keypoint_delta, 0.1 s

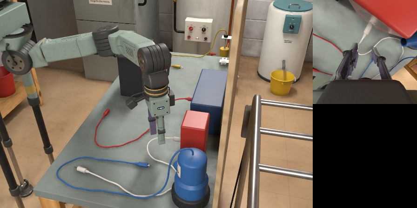R -5 615 750, 4 100 1, 25 0 -97, 38. Base. Camera 694, -1 56 83, 100 2 0

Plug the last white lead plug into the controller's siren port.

R485498495489500498509500504 B500500500
